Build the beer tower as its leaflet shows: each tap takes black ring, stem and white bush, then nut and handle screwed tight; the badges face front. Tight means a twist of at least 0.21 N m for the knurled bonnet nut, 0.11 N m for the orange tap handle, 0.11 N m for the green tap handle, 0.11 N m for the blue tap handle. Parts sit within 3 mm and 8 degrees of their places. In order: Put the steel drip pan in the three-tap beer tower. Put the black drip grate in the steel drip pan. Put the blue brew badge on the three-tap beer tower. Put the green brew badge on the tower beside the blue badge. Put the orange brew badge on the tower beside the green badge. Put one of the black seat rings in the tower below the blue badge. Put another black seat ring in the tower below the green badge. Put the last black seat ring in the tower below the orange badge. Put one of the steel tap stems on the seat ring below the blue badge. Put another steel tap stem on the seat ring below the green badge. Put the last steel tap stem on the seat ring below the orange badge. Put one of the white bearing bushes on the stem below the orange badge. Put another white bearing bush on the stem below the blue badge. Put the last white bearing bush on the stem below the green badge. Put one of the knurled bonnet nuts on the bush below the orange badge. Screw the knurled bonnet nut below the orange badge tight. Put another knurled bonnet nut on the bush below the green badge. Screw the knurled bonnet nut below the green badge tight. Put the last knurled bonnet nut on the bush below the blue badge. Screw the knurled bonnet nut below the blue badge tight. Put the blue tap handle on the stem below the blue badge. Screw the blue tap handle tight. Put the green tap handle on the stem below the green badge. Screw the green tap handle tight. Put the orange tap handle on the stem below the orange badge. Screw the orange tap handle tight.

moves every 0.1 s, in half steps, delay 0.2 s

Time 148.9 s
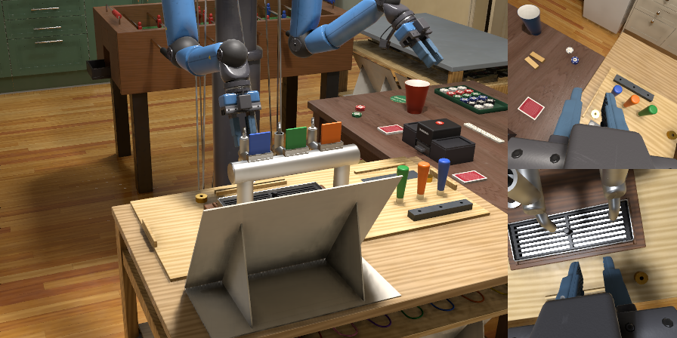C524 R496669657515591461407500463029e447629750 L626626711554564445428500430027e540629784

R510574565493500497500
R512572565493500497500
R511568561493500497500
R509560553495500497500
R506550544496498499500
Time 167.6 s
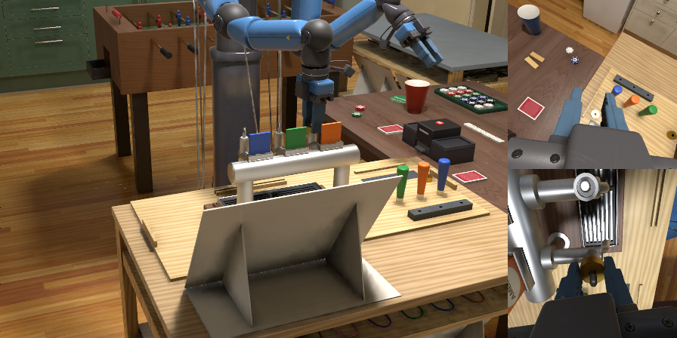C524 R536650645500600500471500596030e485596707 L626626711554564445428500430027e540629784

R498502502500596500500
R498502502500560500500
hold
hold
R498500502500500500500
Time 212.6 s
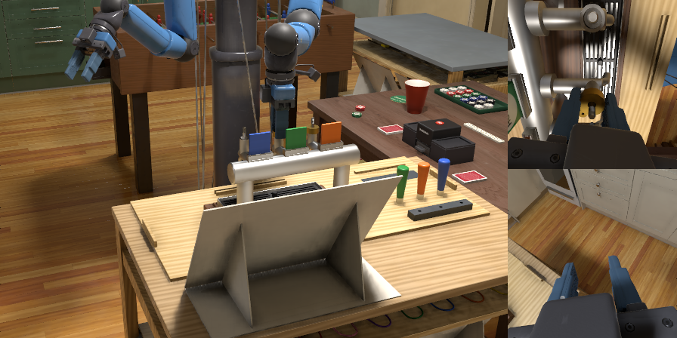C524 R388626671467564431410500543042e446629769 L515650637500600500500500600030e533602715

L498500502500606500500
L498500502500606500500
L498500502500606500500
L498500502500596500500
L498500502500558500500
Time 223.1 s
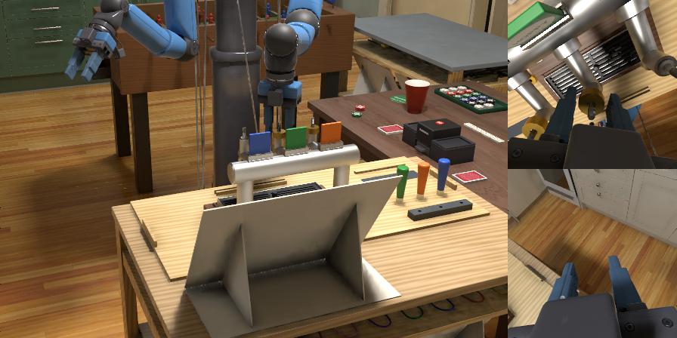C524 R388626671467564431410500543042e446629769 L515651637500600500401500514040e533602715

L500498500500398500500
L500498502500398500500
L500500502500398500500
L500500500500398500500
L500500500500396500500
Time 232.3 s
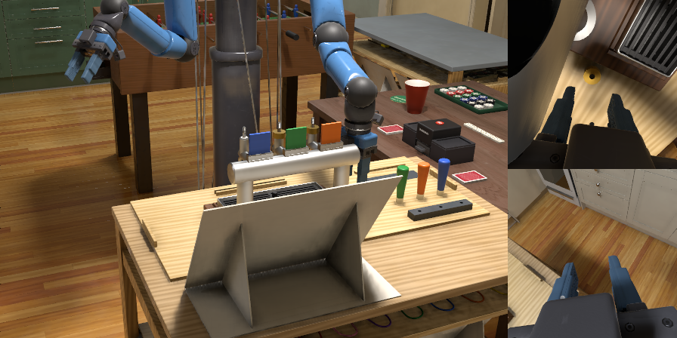C524 R388629671467564431410500543042e446633769 L565687648500600500441500581044e554617726

R500536500e497540496 L500536500e500540500
R500522502e497532494 L500520500e500532500
R500506502e497514496 Le500514500
hold
hold
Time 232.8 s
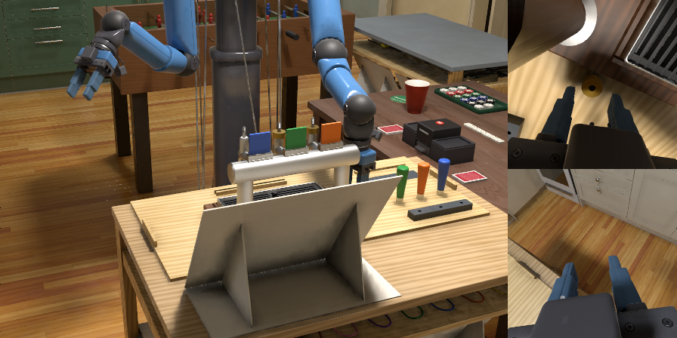C524 R388638671467564431410500543042e446642768 L565696648500600500441500581044e554626726

hold
hold
L500510500
L500518500
L500516502
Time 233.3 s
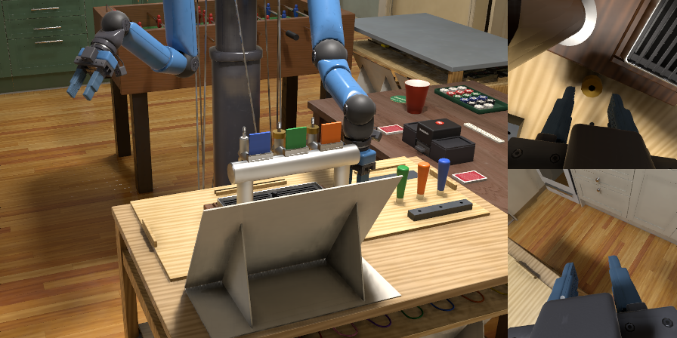C524 R388638671467564431410500543042e446641768 L565697648500600500441500581044e554625726

L500512500
hold
hold
hold
L500512500
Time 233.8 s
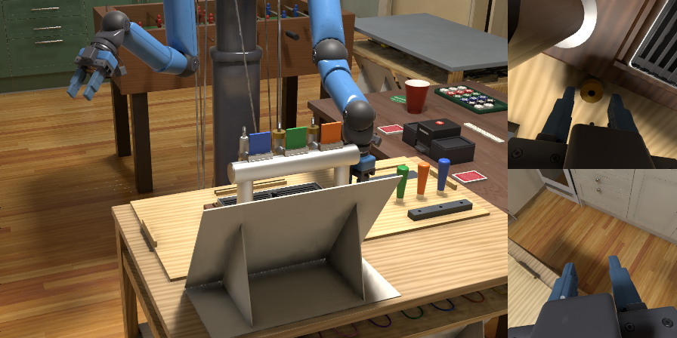C524 R388638671467564431410500543042e446641768 L565700648500600500441500581044e554625726

L498524500500498500500
L498526500
L500524500
L500514500
hold
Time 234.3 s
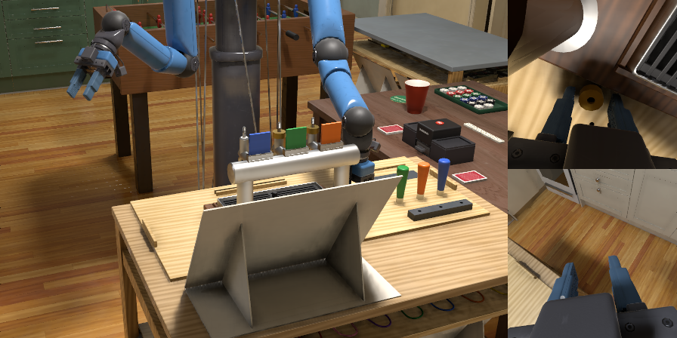C524 R388638671467564431410500543042e446641768 L565705648500600500441500580044e554623724

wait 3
L500500500500500500460
L500500500500500500460
L500500500500500500460
hold
hold
L500500502500500500470
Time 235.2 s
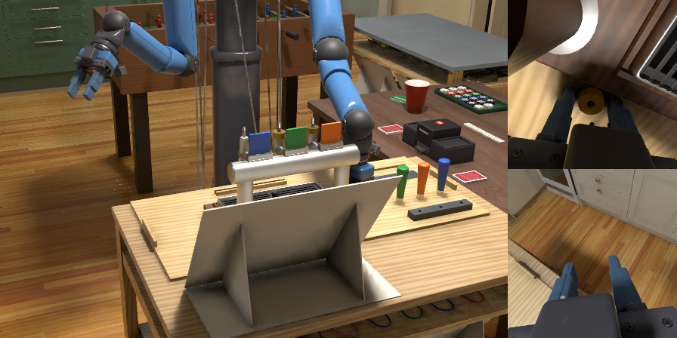C524 R388638671467564431410500543042e446641768 L565706648500600500441500580035e554623724

hold
hold
L500492500
L500478500
L497466509498488502500
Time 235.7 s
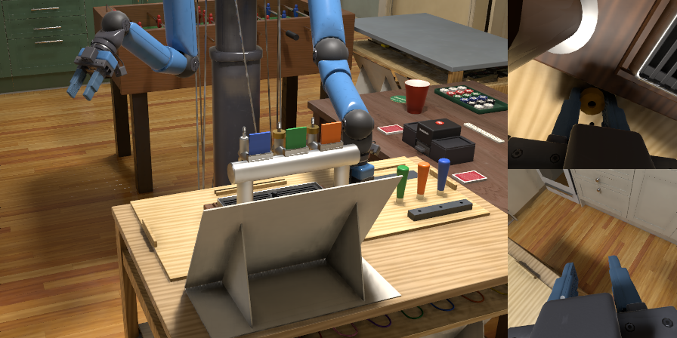C524 R388638671467564431410500543042e446641768 L565705648500600500441500580030e554624724

L492458526497468505500
L489452541494452509500
L488448549492444510500
L487444551490440510500
L487444551489438508500
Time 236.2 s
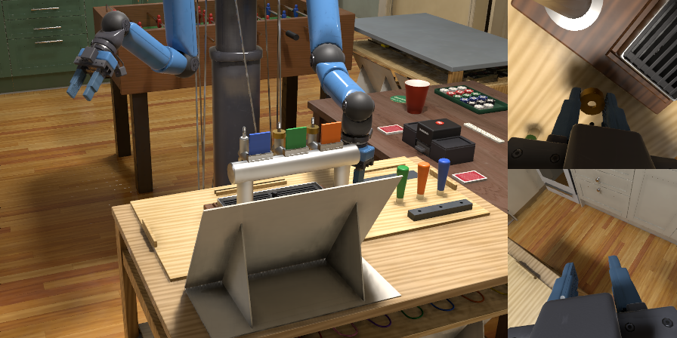C524 R388638671467564431410500543042e446641768 L563694655496600494418500557030e553632738

L486444547489438508500
L485442541491438508500
L480438534491438508500
L472436527493436507500
L464434515495438509500
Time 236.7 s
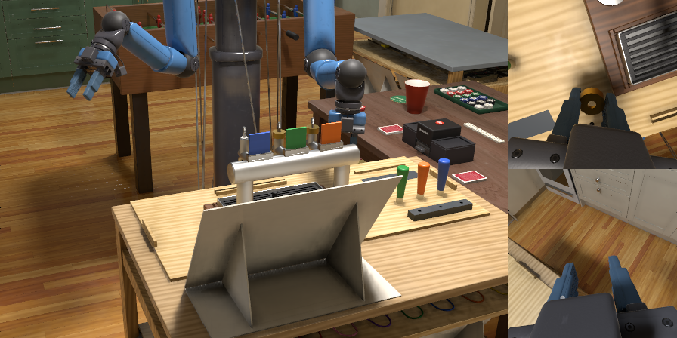C524 R388638671467564431410500543042e446641768 L558677667496598481400496502030e550639756

L455430498498440511500
L446428483499444514500
L437428468499448518500
L434430459500450522500
L431430453498452523500
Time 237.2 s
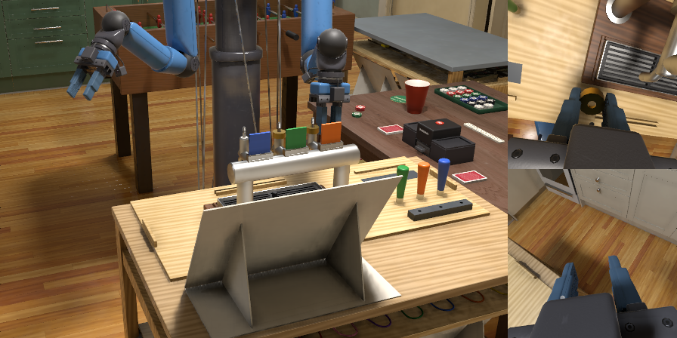C524 R388638671467564431410500543042e446641768 L545658666497597476415485449030e547638751

L430430451494452521500
L433430453492452522500
L432434451493450519500
L430442448495448515500
L427456444502448510500
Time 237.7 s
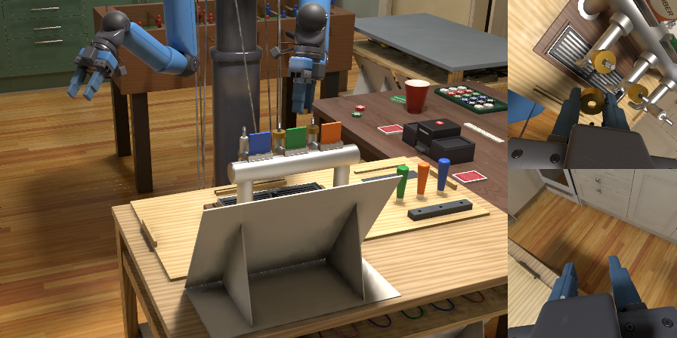C524 R388638671467564431410500543042e446641768 L526639653490594469452468418030e541631735

L425474442509448506500
L427494442519450503500
L429512446527456501500
L439522452529464501500
L448522460527470503500
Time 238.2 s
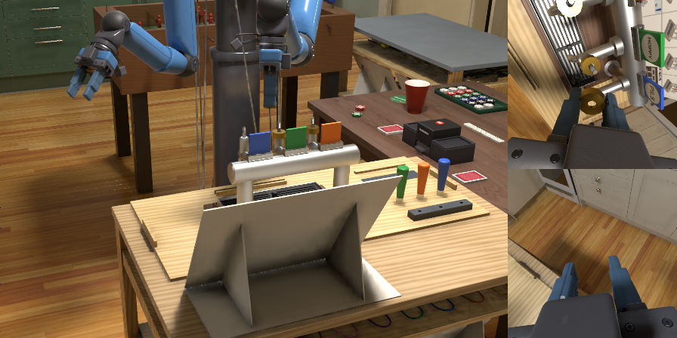C524 R387638671467564431410500543042e446641768 L506634637500598479496479402030e527615717

L460518471521476504500
L470514479517482503500
L481510487511488502500
L488504492505494503500
L495502497502498502500
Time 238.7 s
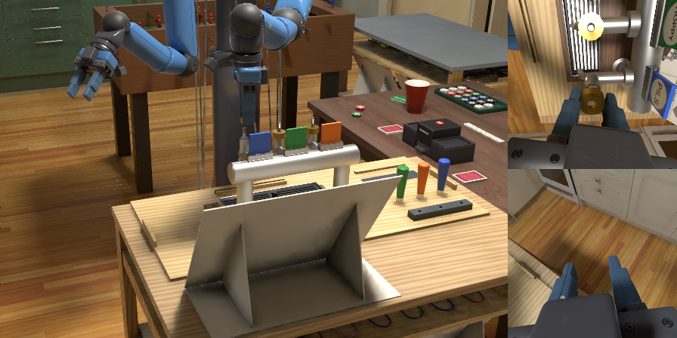C524 R388638671467564431410500543042e446641768 L495639630501600499518498402030e521597704

L500502498
L500500500
hold
hold
hold
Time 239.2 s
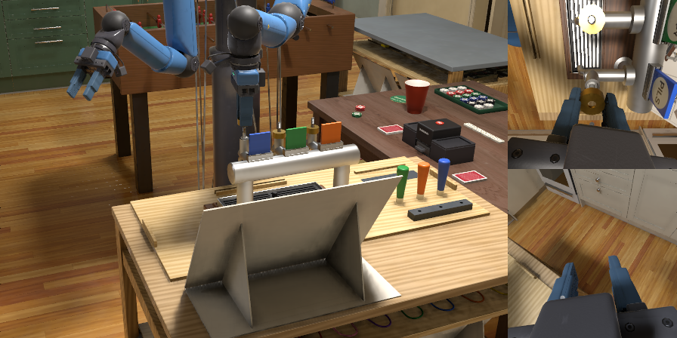C524 R388638671467564431410500543042e446641768 L495640629500600500518500402030e521595703

L500504500
L500508500
L502514500
L502520500
L500524502
L500522502
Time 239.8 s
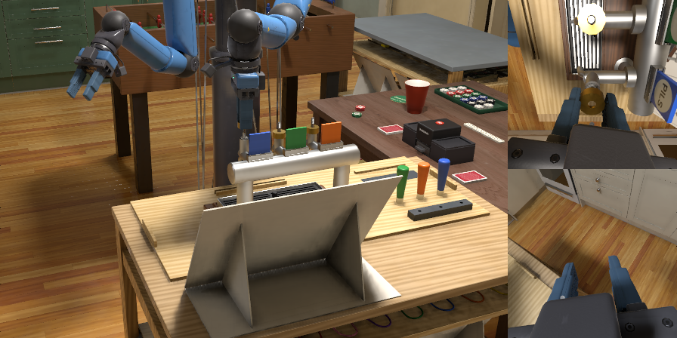C524 R388638671467564431410500543042e446641768 L495643629500600500518500402030e521596704

L500518500
L500516500
L500514500
L500510500
L500508502
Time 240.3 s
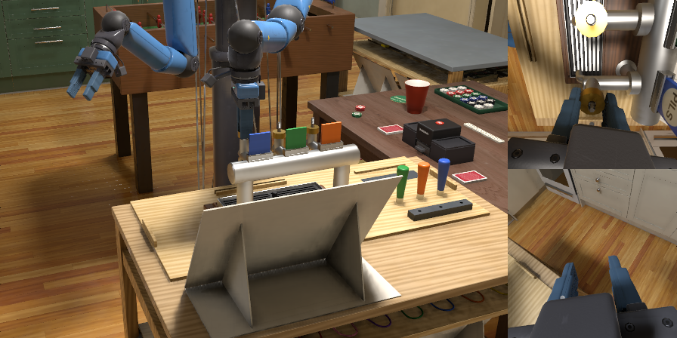C524 R388638671467564431410500543042e446641768 L495648629500600500518500402030e521597704

L500510502
hold
hold
L500502500500542500500
L500502500500586500500
